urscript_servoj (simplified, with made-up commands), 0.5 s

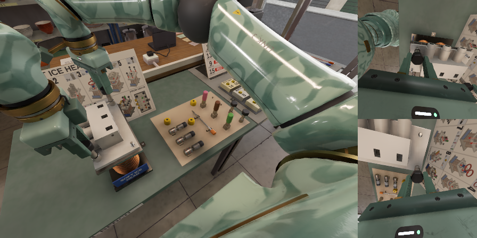R joints 117 5 -106 58 -102 106 -98, 584 -38 247, 1 0 -100, 91 42 1, 30. L joints 110 24 -85 114 -116 116 137, 394 56 246, 0 0 -100, 100 -9 0, 29. Torso joints 294. Base. Camera 148 -42 520, 54 -35 -76, -54 -84 0
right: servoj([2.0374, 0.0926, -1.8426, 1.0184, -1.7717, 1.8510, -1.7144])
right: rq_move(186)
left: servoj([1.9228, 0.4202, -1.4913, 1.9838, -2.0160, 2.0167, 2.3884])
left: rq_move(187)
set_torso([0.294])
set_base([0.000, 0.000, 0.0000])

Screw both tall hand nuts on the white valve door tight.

right: servoj([2.0151, 0.0940, -1.7960, 1.0151, -1.8359, 1.8895, -1.1584])
right: rq_move(207)
left: servoj([1.9705, 0.4229, -1.5450, 1.9813, -1.9536, 1.9480, 1.8463])
left: rq_move(209)
set_base([0.000, 0.000, 0.0001])
